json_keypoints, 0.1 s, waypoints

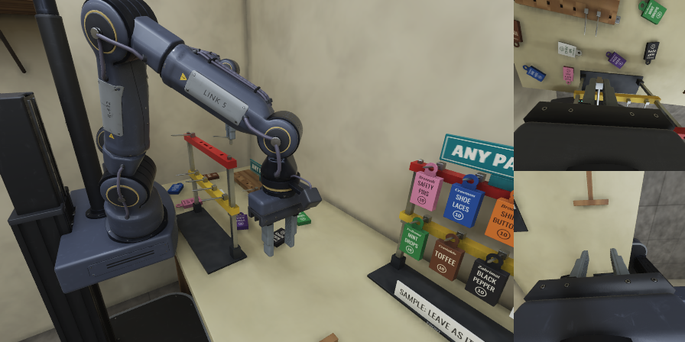R 292 -510 224, 0 0 -100, -100 -5 0, 40. L 423 7 311, -4 -4 -100, 9 -100 3, 13. Base. Camera 49 -870 559, 44 81 -38, 87 -49 -2
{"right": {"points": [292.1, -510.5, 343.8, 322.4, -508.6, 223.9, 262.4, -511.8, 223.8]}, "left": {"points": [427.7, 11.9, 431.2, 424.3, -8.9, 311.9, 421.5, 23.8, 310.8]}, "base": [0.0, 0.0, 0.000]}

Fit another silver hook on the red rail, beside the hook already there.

{"right": {"points": [291.8, -510.4, 344.0, 322.2, -508.5, 224.1, 262.1, -511.8, 223.9]}, "left": {"points": [389.9, -8.1, 464.8, 386.7, -22.1, 345.3, 385.2, -2.2, 344.7]}, "base": [1.0, 0.3, 0.000]}
